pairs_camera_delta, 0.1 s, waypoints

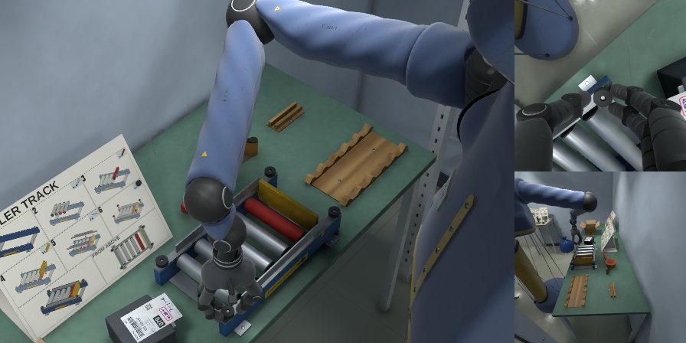R -61 299 1611, -1 69 72, -100 6 -7, 26, tips 0 -25 176, 15 24 178, -15 23 178. Base. Camera 1460, 1 -70 -72

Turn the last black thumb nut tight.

position x=-1 y=-2 z=-1 rotation rx=+0.1 ry=-18.1 rz=-18.8 grip=+1 thumb thumb_x=+0 thumb_y=+0 thumb_z=+0 index index_x=+0 index_y=+0 index_z=+0 middle middle_x=+0 middle_y=+0 middle_z=+0 | base forward=+0 left=+0 turn_left=+0.0
